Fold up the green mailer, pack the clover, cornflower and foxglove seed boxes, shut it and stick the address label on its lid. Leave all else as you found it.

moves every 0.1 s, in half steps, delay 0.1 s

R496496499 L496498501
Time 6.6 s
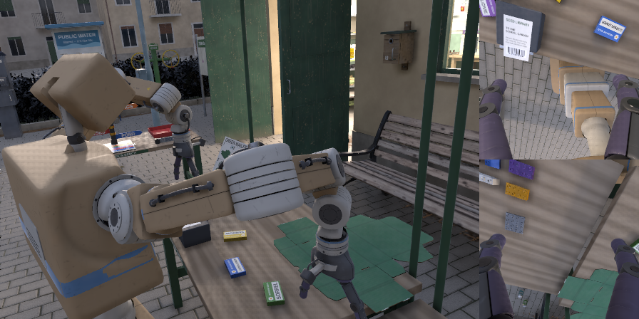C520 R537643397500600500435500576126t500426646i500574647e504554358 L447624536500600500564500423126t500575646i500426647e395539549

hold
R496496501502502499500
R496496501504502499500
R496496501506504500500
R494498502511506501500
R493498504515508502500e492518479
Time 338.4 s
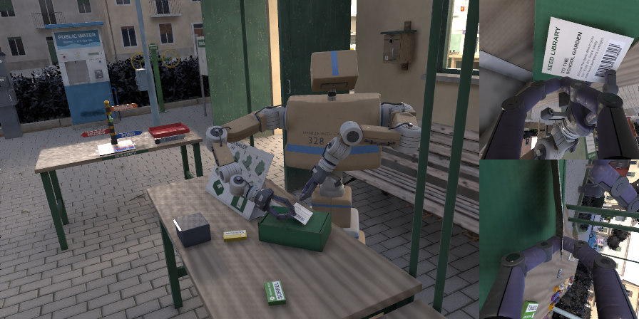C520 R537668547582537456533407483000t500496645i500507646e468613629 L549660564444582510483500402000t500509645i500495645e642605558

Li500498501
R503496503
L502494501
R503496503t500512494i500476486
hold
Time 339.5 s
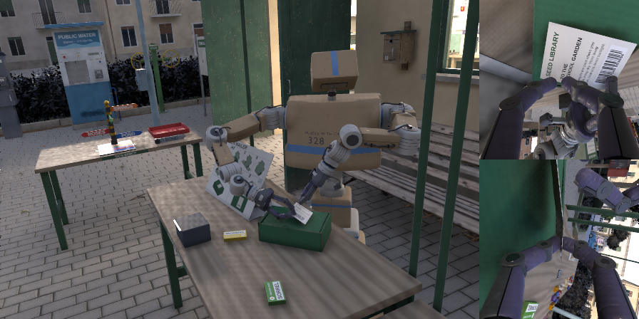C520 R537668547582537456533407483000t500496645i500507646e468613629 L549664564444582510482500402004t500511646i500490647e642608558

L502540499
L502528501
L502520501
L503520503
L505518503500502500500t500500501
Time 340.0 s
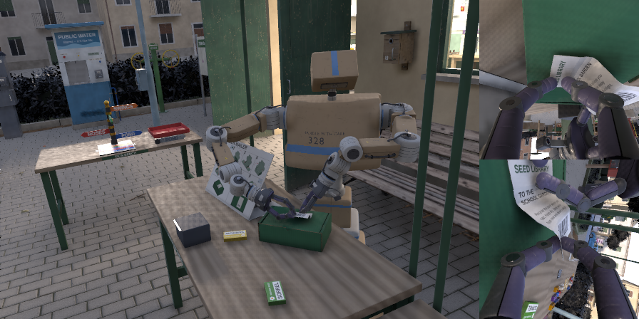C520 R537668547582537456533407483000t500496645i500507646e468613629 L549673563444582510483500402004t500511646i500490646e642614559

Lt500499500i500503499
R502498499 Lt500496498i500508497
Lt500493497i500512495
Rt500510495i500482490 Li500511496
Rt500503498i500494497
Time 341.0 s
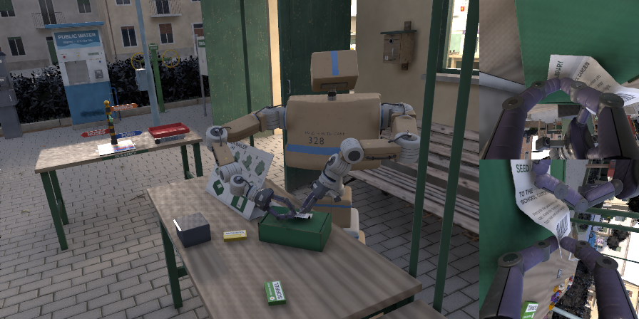C520 R537668547582537456533407483001t500492645i500509646e468613629 L548674562442581510482499402000t500508644i500496644e643615559

Rt500485500 Lt500497499
Rt500491500 Lt500498500
Lt500497500i500505498
R501500502 Lt500496499i500507497
Rt500499500 Li500508497
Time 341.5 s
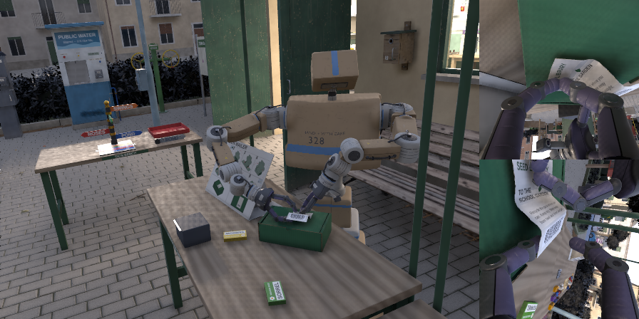C520 R537668547582537456533407483029t500475646i500520646e468613629 L549674563442581510482499402000t500507643i500495644e643615559

Rt500500501
Rt500501500
Rt500502500 Li500507497
Rt500502500
Rt500502500
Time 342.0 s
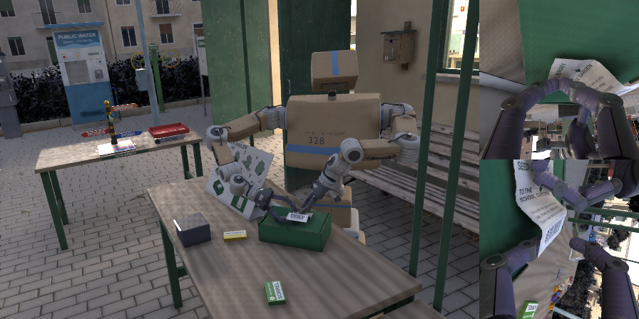C520 R537668547582537456533407483028t500476646i500520646e468613629 L549674563442581510482499402000t500507643i500495644e643615559

Rt500502500 Li500508497
Rt500502500 Lt500496499
Li500509497
Rt500502501
R502496499
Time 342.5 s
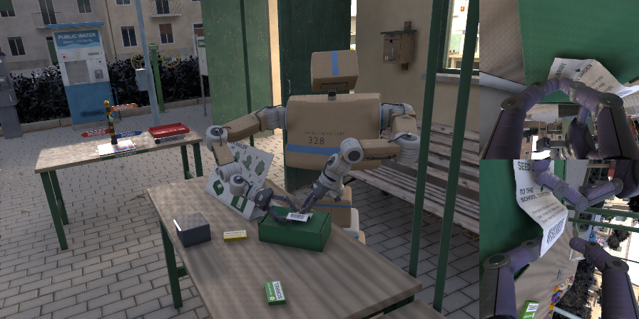C520 R537668547582537456533407482025t500479646i500520646e468613629 L549674563442581510482499402000t500507643i500495644e643615559

R501494496 Li500508497
R500494494
R501494496 Lt500497499i500507497
R501494496 Li500506498
R500494494 Lt500497500
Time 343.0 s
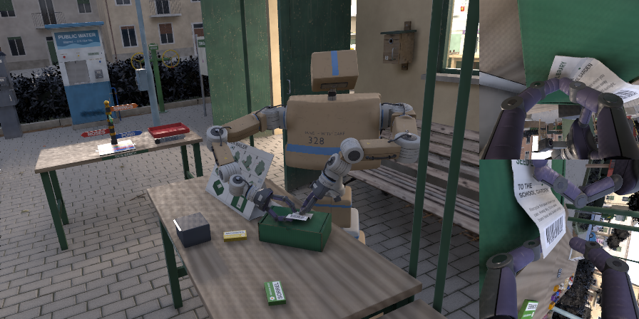C520 R536668546582537456533407483023t500480647i500520646e468613629 L549674563442581510482499402000t500507643i500495644e643615559

R500496494t500499499 Li500507498
R501496496
R499496496
R498496494 Li500506498
R498496492 Lt500498500i500505499
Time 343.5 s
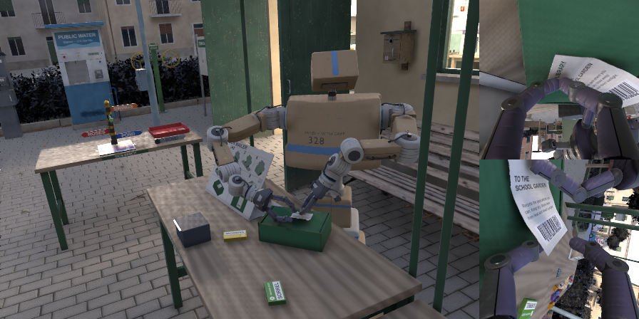C520 R535667545582537456533407483024t500480646i500520646e469613628 L549674563442581510482499402000t500507644i500495644e643615559

R497496490 Lt500499500i500504499
R494494485 Li500503499
R490494478 Lt500500501
R487496466 Li500502500
R481498462 Li500503499
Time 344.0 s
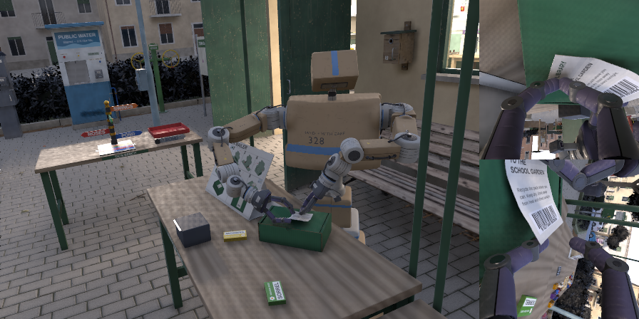C520 R533666541582537456533407483024t500479646i500520646e471613625 L549674563442581510482499402000t500507643i500495644e643615559

R469492469 Lt500499500
R457484485
R441474504
R436470515 Li500505499
R457478516 Lt500498500i500507498
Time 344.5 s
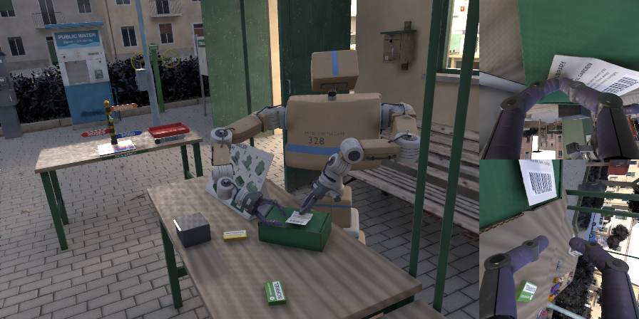C520 R523664535582537456533407483024t500479646i500520646e473613622 L549674563442581510482499402000t500506643i500494644e643615559

Lt500497500
R502496501
Li500506498
Lt500498500i500506498
Lt500502500i500501499
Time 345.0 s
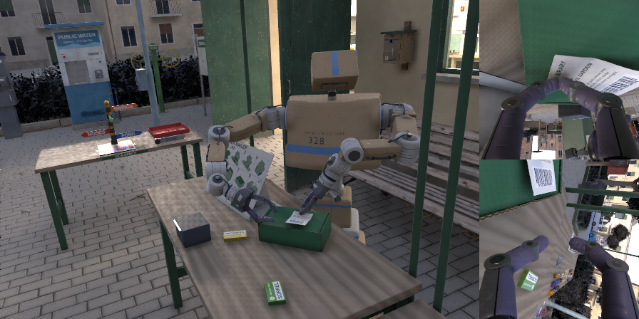C520 R518661537582537456533407483024t500479646i500520646e471611624 L549674563442581510482499402000t500506644i500495644e643615559

Lt500508502i500493502
Lt500512503i500487503
Lt500513503i500485503
Lt500515504i500484504
Lt500516504i500483504
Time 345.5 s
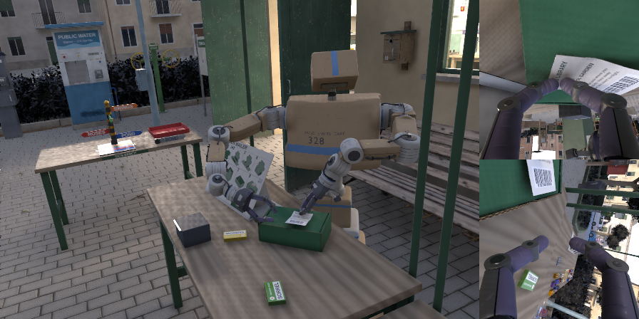C520 R518661537582537456533407483024t500479646i500520646e471611624 L549674563442581510482499402002t500510643i500491643e643615559

Lt500516505i500482505
L505512503t500516505i500482505
L505506503t500515505i500482505
L505498503t500509503i500489504
L505484503t500498500i500503500
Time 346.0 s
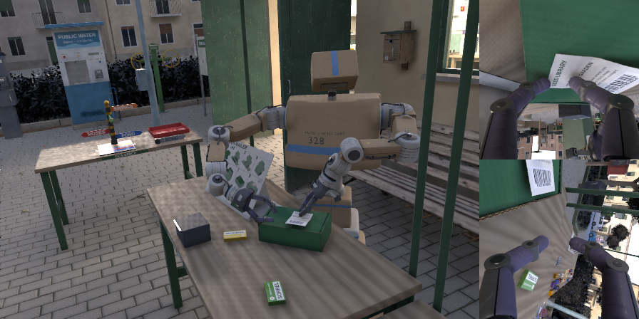C520 R518661537582537456533407483024t500479646i500520646e471611624 L549674563443581510482499402022t500520645i500482645e643615559

L503468503t500490497i500512497
L501452504t500484495i500520493
L503448503t500500501i500498501
L505466503t500506502
hold
